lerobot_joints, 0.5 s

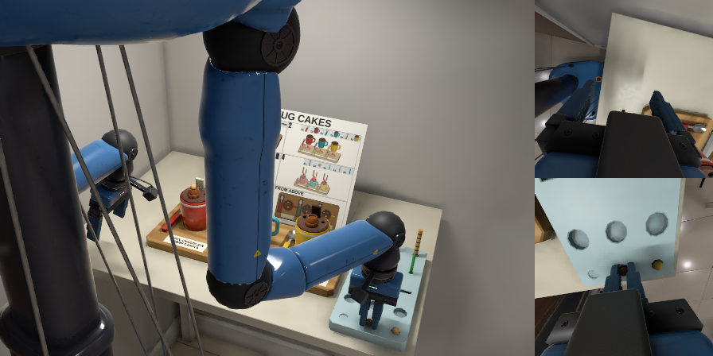R joints 21 -9 97 0 -89 -33, 360 -321 38, 0 0 -100, 21 -98 0, 14. L joints 6 -33 124 -16 -94 97, 217 293 102, -7 27 -96, 97 24 0, 94. Torso joints 845. Base. Camera -432 -582 843, 72 47 -51, 56 -83 3
{"right_j1.pos": 20.7, "right_j2.pos": -8.7, "right_j3.pos": 97.5, "right_j4.pos": -0.1, "right_j5.pos": -88.9, "right_j6.pos": -33.0, "right_grip.pos": 15, "left_j1.pos": 6.4, "left_j2.pos": -32.9, "left_j3.pos": 124.5, "left_j4.pos": -16.2, "left_j5.pos": -93.8, "left_j6.pos": 97.0, "left_grip.pos": 100, "t1.pos": 845.0, "forward.pos": 0.0, "left.pos": 0.0, "turn_left.pos": 0.0}

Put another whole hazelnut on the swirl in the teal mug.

{"right_j1.pos": 19.1, "right_j2.pos": -9.1, "right_j3.pos": 101.1, "right_j4.pos": -0.1, "right_j5.pos": -92.0, "right_j6.pos": -31.5, "right_grip.pos": 11, "left_j1.pos": 6.5, "left_j2.pos": -32.9, "left_j3.pos": 124.5, "left_j4.pos": -16.2, "left_j5.pos": -93.7, "left_j6.pos": 96.9, "left_grip.pos": 100, "t1.pos": 845.0, "forward.pos": 0.0, "left.pos": 0.0, "turn_left.pos": 0.0}
